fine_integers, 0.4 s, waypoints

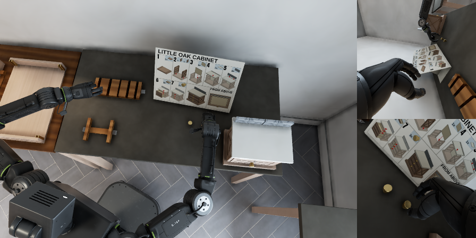R 691 -208 935, 0 0 -100, 91 42 0, 31, tips 12 17 104, 20 61 105, 5 61 105, -8 34 55, -18 33 50. L 519 269 1121, 71 0 -71, -36 86 -35, 28, tips 13 -19 104, 20 -59 105, 5 -60 106, -8 -34 55, -18 -33 50. Base. Camera 285 -282 2087, 29 16 -94, 50 -87 1
69117,-20781,93515,-16958,-26440,4,3104,1240,1746,10420,1958,6111,10526,506,6110,10546,-825,3396,5546,-1799,3308,5006,51947,26944,112058,-6217,22899,-2510,2793,1259,-1895,10443,1966,-5921,10514,510,-5976,10555,-844,-3416,5519,-1819,-3269,4987,0,0,0

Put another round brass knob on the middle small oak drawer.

69223,-20709,90066,-17070,-26361,11,3122,1223,1681,10426,1947,6112,10518,520,6143,10509,-827,3400,5567,-1782,3309,5018,51941,26948,112062,-6212,22894,-2503,2797,1271,-1831,10443,1968,-5917,10516,512,-6056,10558,-848,-3483,5500,-1752,-3282,4923,1,2,-1
